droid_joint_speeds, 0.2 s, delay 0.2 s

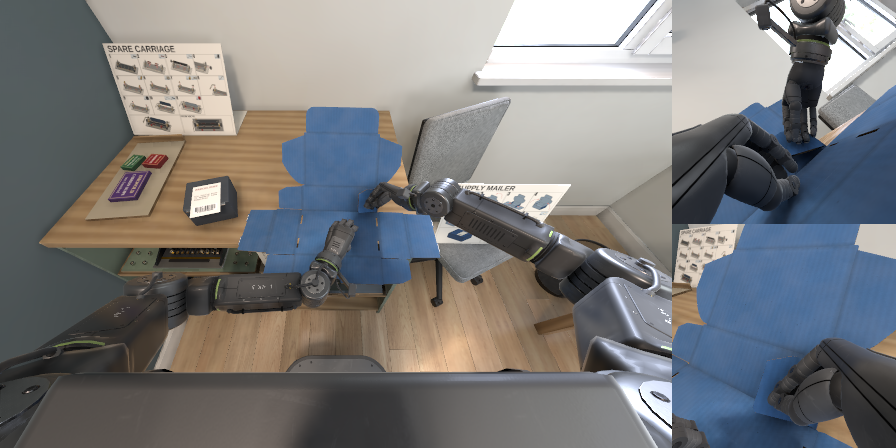R joints 49 50 -66 101 67 -31 51, 539 -93 849, -9 67 -73, 99 14 1, 0, tips 10 40 102, 17 39 104, 3 41 105, -10 42 102, -23 44 91. L joints 39 28 -91 109 -53 -59 98, 468 -47 817, 70 -33 -64, -58 27 -77, 3, tips 13 -33 103, 18 -48 106, 4 -48 105, -10 -49 102, -23 -51 92. Torso joints 680. Base. Head 0 54. Camera 124 -1 1340, 58 0 -81, 0 -100 0

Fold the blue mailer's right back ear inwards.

[0.06, 0.32, 0.08, 0.22, 0.31, -0.06, -0.15, 1.00, -0.018, -0.068, 0.064, 0.007, 0.047, 0.037, -0.007, 0.017, 0.017, 0.000, 0.000, 0.000, 0.000, 0.000, 0.000, 0.00, 0.00, 0.00, 0.00, 0.00, 0.00, 0.00, 0.56, 0.000, 0.000, 0.000, 0.000, 0.000, 0.000, 0.000, 0.000, 0.000, 0.000, 0.000, 0.000, 0.000, 0.000, 0.000, 0.000, 0.000, 0.000, 0.00, 0.00, 0.00]
